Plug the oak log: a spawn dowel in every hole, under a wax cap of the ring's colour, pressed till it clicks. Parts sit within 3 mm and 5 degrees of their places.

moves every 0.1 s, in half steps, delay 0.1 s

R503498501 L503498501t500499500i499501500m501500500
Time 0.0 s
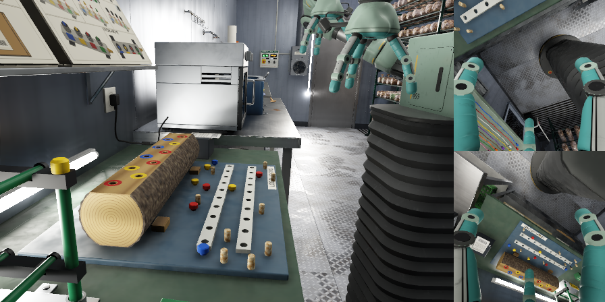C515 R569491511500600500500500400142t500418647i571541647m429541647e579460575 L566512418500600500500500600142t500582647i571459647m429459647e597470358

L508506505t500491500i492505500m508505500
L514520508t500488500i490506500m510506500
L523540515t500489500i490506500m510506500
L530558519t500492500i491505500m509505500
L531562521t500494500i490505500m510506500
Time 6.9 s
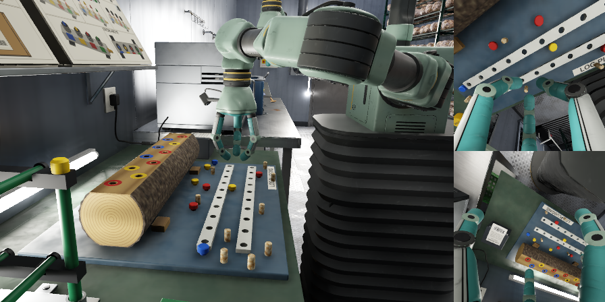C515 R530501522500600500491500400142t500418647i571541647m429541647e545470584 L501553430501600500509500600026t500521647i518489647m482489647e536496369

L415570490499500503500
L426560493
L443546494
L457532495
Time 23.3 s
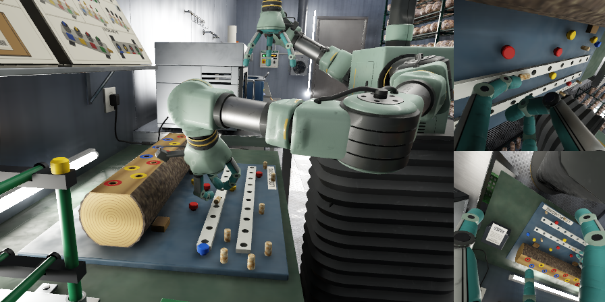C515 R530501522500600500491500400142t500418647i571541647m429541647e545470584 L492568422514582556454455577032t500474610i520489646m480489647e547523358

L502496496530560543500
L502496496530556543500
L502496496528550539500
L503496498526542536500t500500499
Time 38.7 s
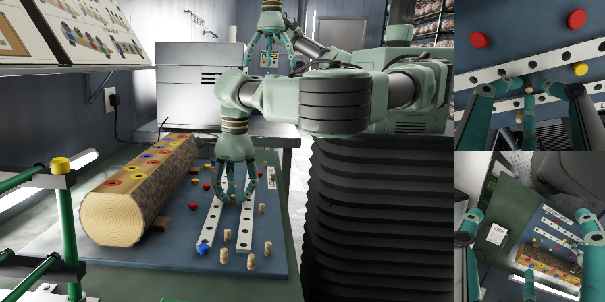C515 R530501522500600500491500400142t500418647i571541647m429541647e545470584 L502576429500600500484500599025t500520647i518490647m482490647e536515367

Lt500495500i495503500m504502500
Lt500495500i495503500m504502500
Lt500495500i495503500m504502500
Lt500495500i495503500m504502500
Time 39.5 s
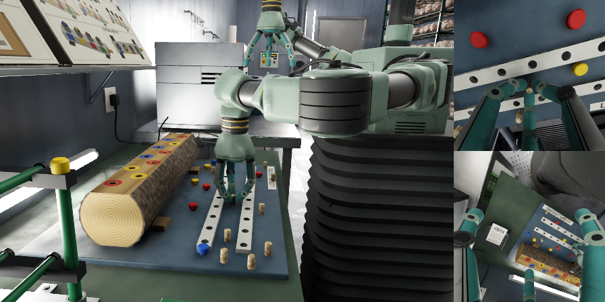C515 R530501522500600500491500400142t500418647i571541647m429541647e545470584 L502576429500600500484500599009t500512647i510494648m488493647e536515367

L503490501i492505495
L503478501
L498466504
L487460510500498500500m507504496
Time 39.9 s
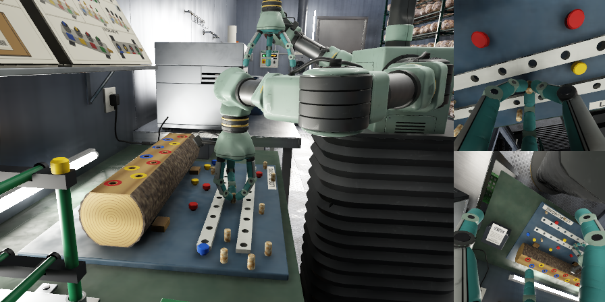C515 R530501522500600500491500400142t500418647i571541647m429541647e545470584 L502575429500600500484500599007t500511646i510494646m489494646e536514367

L473454521500494500500
L454448532499492498500
L438438544499492498500
L419432552499490498500
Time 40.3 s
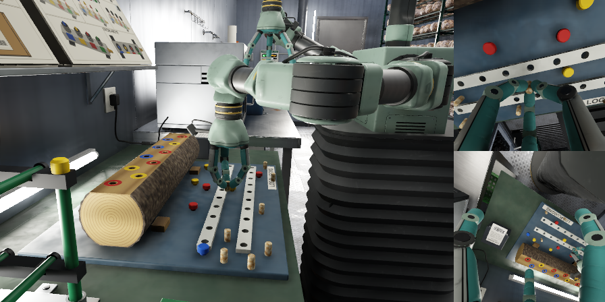C515 R530501522500600500491500400142t500418647i571541647m429541647e545470584 L497568431500600500481500598007t500511646i510494646m489494646e533511370

L408426561500490500500
L402424565501490502500
L401426568499488503500
L399430569499488503500
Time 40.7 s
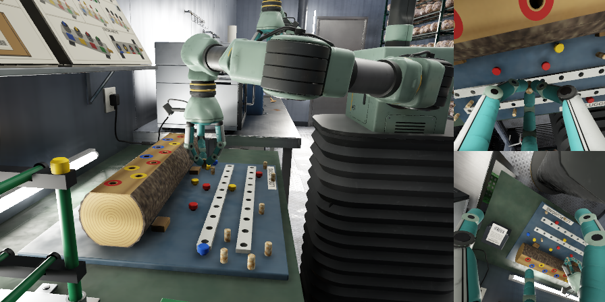C515 R530501522500600500491500400142t500418647i571541647m429541647e545470584 L482557441501600501476500597007t500511646i510494646m489494646e525503382

L401440568499488503500
L403452567499488503500
L409468563499488503500
L420482557499488503500
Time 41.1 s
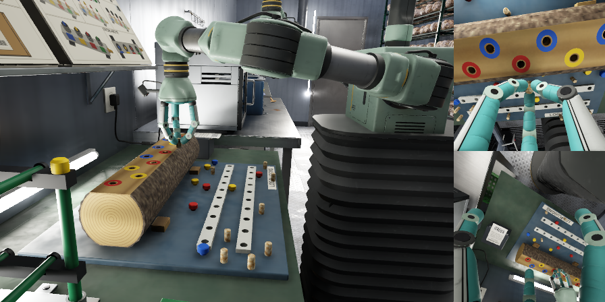C515 R530501522500600500491500400142t500418647i571541647m429541647e545470584 L466548451501600500469500595007t500511646i510494646m489494646e517496400

L434492549501490502500
L449498540
L465500528501496502500
hold
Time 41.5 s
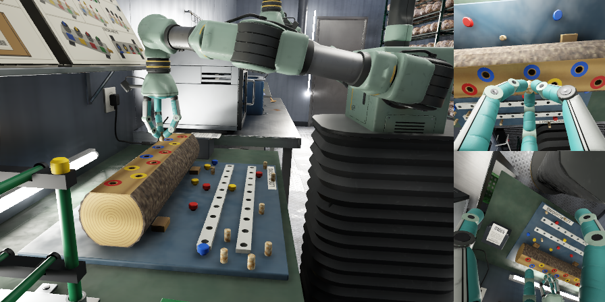C515 R530501522500600500491500400142t500418647i571541647m429541647e545470584 L454546459501600500464500593007t500511646i510494646m489494646e513494419

L493500504499498503500
hold
hold
hold
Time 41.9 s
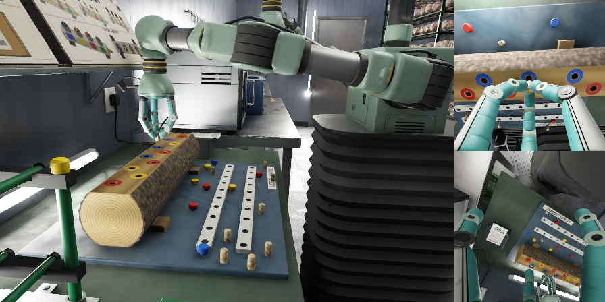C515 R530501522500600500491500400142t500418647i571541647m429541647e545470584 L452547461500600500463500593007t500511646i510494646m489494646e513495424

hold
Li493504496
hold
L505496497
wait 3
L504498500
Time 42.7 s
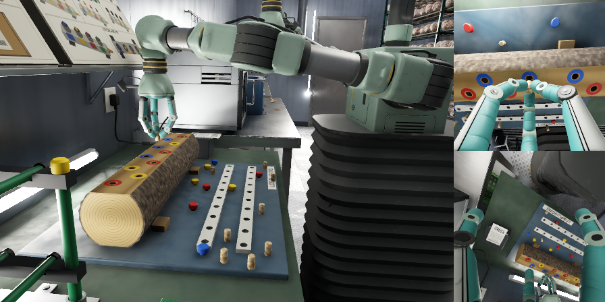C515 R530501522500600500491500400142t500418647i571541647m429541647e545470584 L452547460500600500463500593007t500511646i510494646m489494646e513495423

hold
L504500500
L504512500
L504522500
L504530500
L504528500
L504522500
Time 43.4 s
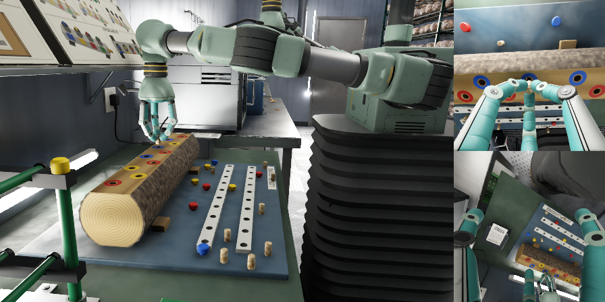C515 R530501522500600500491500400142t500418647i571541647m429541647e545470584 L452550460500600500463500593007t500511646i510494646m489494646e512497422

L504514500
L504506500
hold
hold
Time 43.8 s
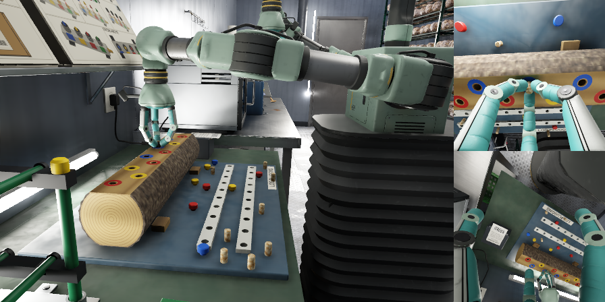C515 R530501522500600500491500400142t500418647i571541647m429541647e545470584 L452553460500600500463500593007t500511646i510494646m489494646e512498422

hold
L504498500500498500500t500497498i496502498m504502498
L503498498500494500500t500501500i499500500m500501500
L503496498500496500500t500502500i501499500m499499500
L504494500500500500500t500503500i502499500m497499500
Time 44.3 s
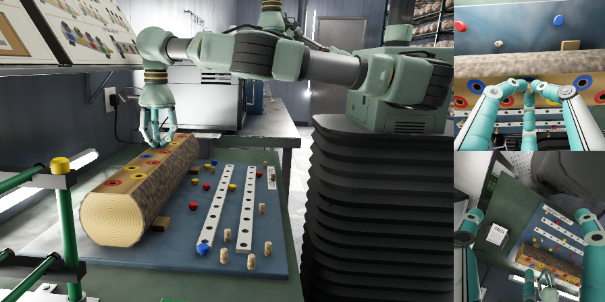C515 R530501522500600500491500400142t500418647i571541647m429541647e545470584 L452553460500600500463500593009t500512646i510494647m489494646e512498422

L505484501500504500500t500503500i504498500m497498500
L509472504501508502500t500507500i507496500m494496500
L521466508501512502500m495497500e503492493
L535466516502516503500t500505500
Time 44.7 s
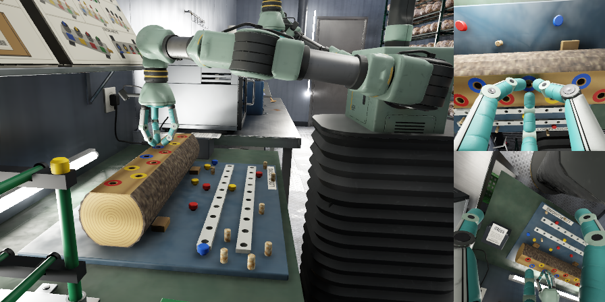C515 R530501522500600500491500400142t500418647i571541647m429541647e545470584 L453551461500600500463500593016t500516646i514492647m485492647e512497422

L554474524499520503500
L565482531499524503500
L574492535499526503500
L578506537500526500500
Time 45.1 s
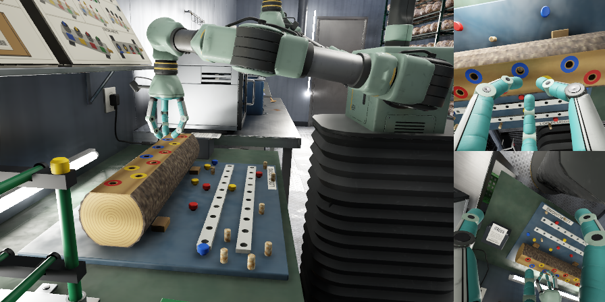C515 R530501522500600500491500400142t500418647i571541647m429541647e545470584 L459547464498600500473499596026t500521646i518490647m482490646e513496417

L582524540500526500500
L584542543499526498500
L585560545499528498500
L583574546498530497500
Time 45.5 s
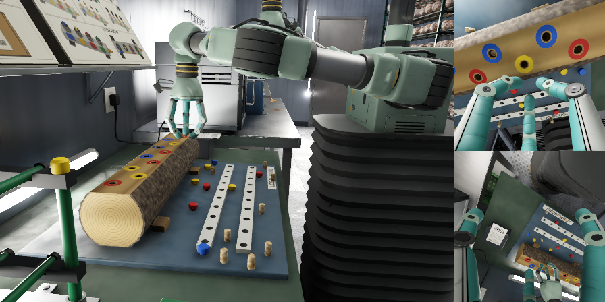C515 R530501522500600500491500400142t500418647i571541647m429541647e545470584 L471550471497600500487499599026t500521646i518490647m482490646e513497413

L577576543500528496500
L564572537500524496500
L550558529501520497500
L536544521501514497500
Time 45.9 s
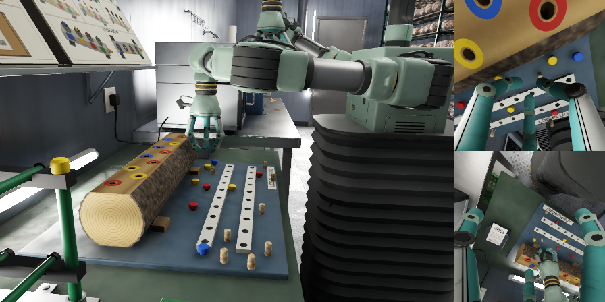C515 R530501522500600500491500400142t500418647i571541647m429541647e545470584 L483562478499600500503500600026t500521646i518490647m482490646e513505414

L523526512
L512512505502504499500
hold
hold
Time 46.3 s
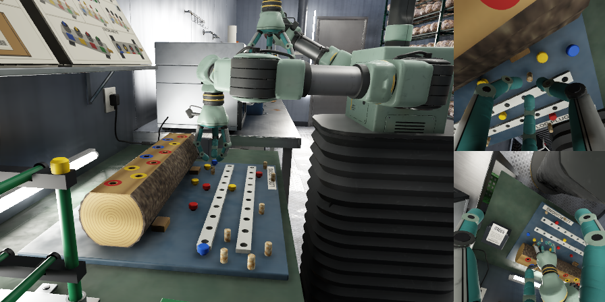C515 R530501522500600500491500400142t500418647i571541647m429541647e545470584 L488568481500600500509500600026t500521646i518490647m482490646e512509415

hold
L502498499
hold
hold
L500498500
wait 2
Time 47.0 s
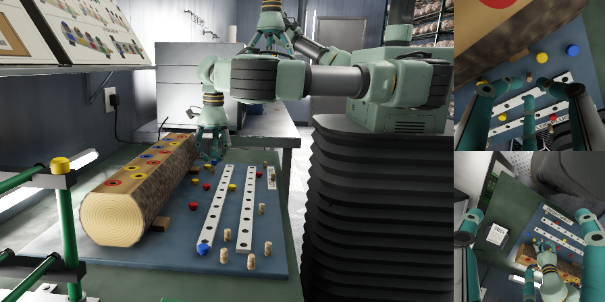C515 R530501522500600500491500400142t500418647i571541647m429541647e545470584 L488568481500600501510499600026t500521646i518490647m482490646e512509415

hold
L503510498
L503524498
L503536498
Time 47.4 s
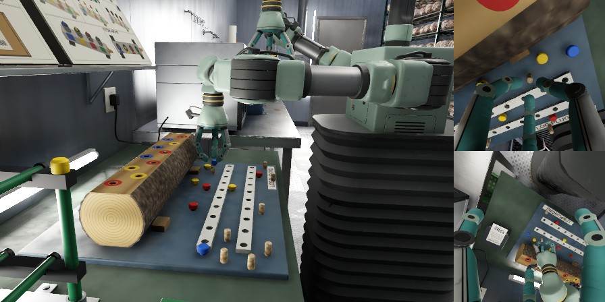C515 R530501522500600500491500400142t500418647i571541647m429541647e545470584 L488569481500600501510499600026t500521646i518490647m482490646e512509415

L502536499
L502530499e501530502
L503520501
L504512500
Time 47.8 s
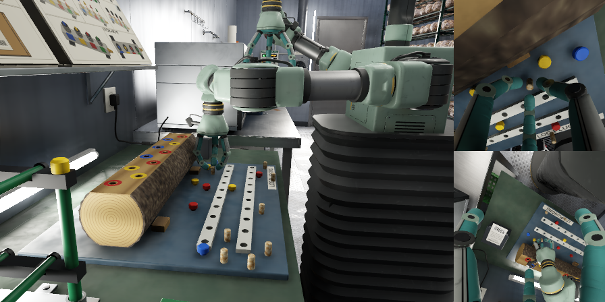C515 R530501522500600500491500400142t500418647i571541647m429541647e545470584 L488575481500600500510500600026t500521646i518490647m482490646e512513415

hold
hold
L502498499
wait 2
Lt500495500i495503500m504502500
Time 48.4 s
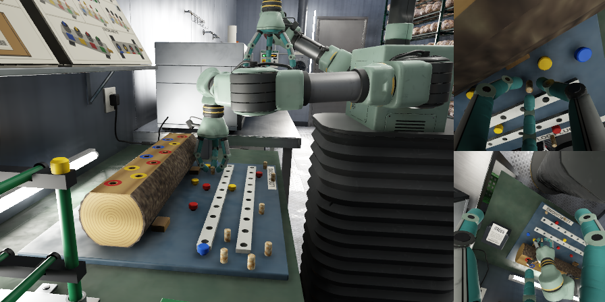C515 R530501522500600500491500400142t500418647i571541647m429541647e545470585 L488576481500600500510500600026t500521646i518490647m482490646e512515415

hold
Lt500495500m504502500
Lt500495500i495503500m504502500
Lt500495500i495503500m504502500
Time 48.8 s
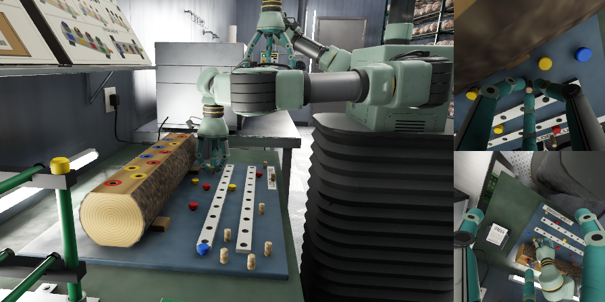C515 R530501522500600500491500400142t500418647i571541647m429541647e545469585 L488576481500600500510500600015t500515647i513492647m486492647e512515415

Lt500495500i495503500m504503500
Lt500495500i495503500m504503500
Lt500499499i497501498m502501499
Lt500496497i493504495m506503496
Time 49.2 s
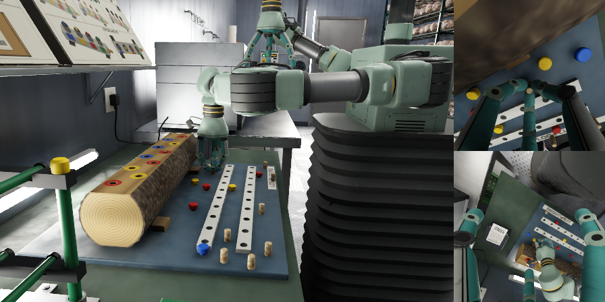C515 R530501522500600500491500400142t500418647i571541647m429541647e545469585 L488576481500600501510499600009t500512647i510494648m488493648e512515415

Lt500494496i491505494m508505495
L502492499i492505495
L502480499i493504496m507504496
L498464497498498501500
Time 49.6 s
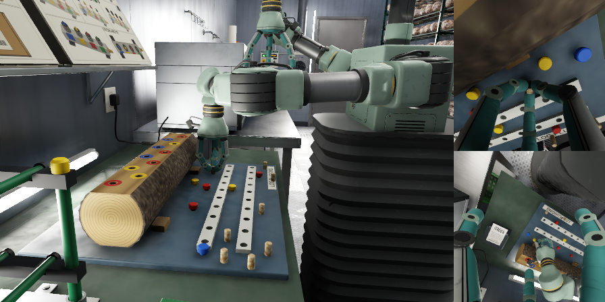C515 R530501522500600500491500400142t500418647i571541647m429541647e545469585 L488576481500600500510500600008t500511646i509495646m489494646e512515415

L492448495498496501500
L478432490500492500500
L463418485500490500500
L448406480500488500500
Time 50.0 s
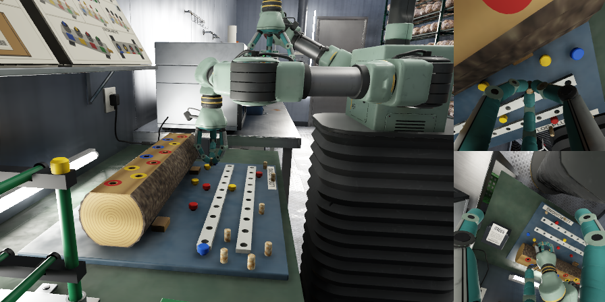C515 R530501522500600500491500400142t500418647i571541647m429541647e545469585 L486568480500600500507500600008t500511646i510495646m489494646e512510415

L439402476500486500500
L435410473500486500500
L435424473500486500500
L438442474500486500500
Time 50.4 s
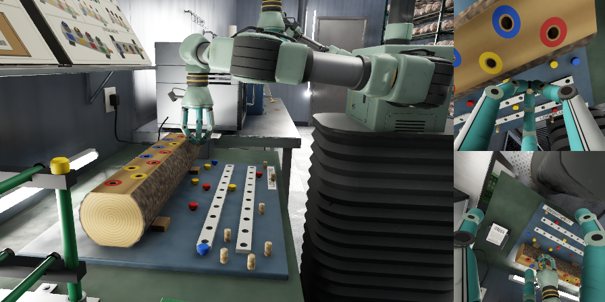C515 R530501522500600500491500400142t500418647i571541647m429541647e545469585 L474552476500600500499500600008t500511646i510495646m489494646e513498417

L438460474501486502500
L441474475501486502500
L449488477499488503500
L462494483498492501500
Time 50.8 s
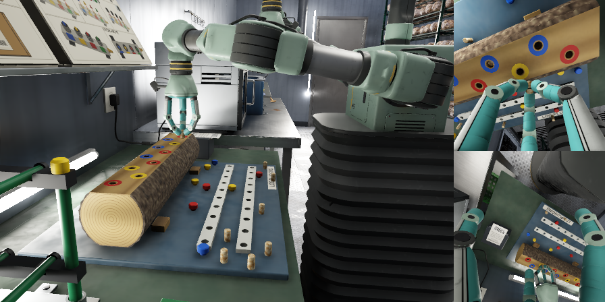C515 R530501522500600500491500400142t500418647i571541647m429541647e545469585 L464547472500600500491500600008t500511646i510495646m489494646e513494420

hold
L492496495
hold
hold
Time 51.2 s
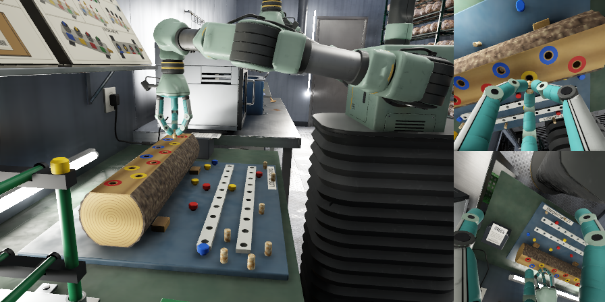C515 R530501522500600500491500400142t500418647i571541647m429541647e545469585 L462547471500600500489500599008t500511646i510495646m489494646e513494422

hold
L502510499
L502522499
L502530499
L503528498
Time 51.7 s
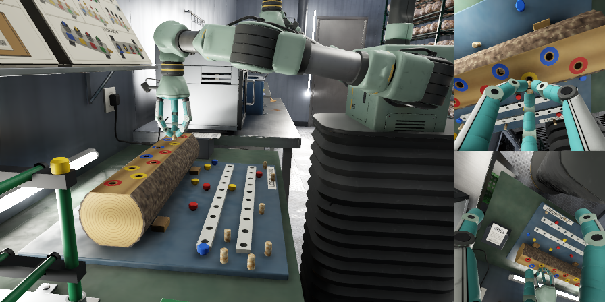C515 R530501522500600500491500400142t500418647i571541647m429541647e545469585 L461550471500600500489500599008t500511646i510495646m489494646e512495422

L504522500e498526504
L504514500
hold
L502500499
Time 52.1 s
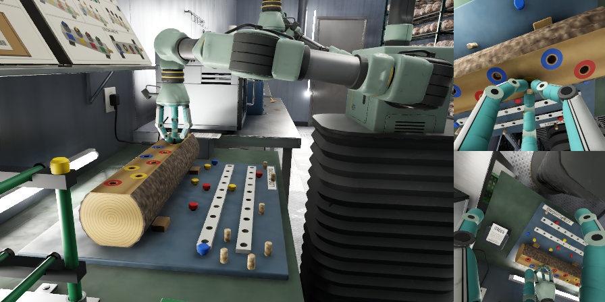C515 R530501522500600500491500400142t500418647i571541647m429541647e545470585 L461553471500600500489500599008t500511646i510495646m489494646e512498422

hold
hold
hold
L503498498500496500500t500496498i495503497m505503497
L503496498500494500500t500499499i498501499m502501499
